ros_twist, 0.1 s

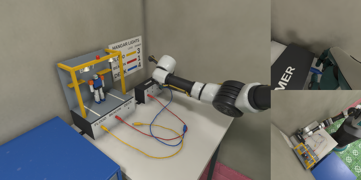R 470 -712 36, 31 -9 -95, -43 -90 -6, 11, tips 18 29 106, 18 64 108, 7 44 65, -10 42 57, -22 41 51. Base. Camera 326 123 497, 31 -82 -48, -94 -32 -7

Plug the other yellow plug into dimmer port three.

twist: {linear: {x: -0.032, y: 0.015, z: 0.074}, angular: {x: -0.01, y: -0.01, z: -0.02}}
gripper: {position: 0.014}
thumb: {thumb_x: -0.002, thumb_y: 0.013, thumb_z: 0.008}
index: {index_x: 0.000, index_y: 0.000, index_z: 0.000}
middle: {middle_x: -0.005, middle_y: 0.000, middle_z: 0.012}
ring: {ring_x: 0.001, ring_y: 0.002, ring_z: 0.014}
little: {little_x: -0.005, little_y: 0.008, little_z: 0.017}
cmd_vel: {linear: {x: 0.000, y: 0.000}, angular: {z: 0.00}}
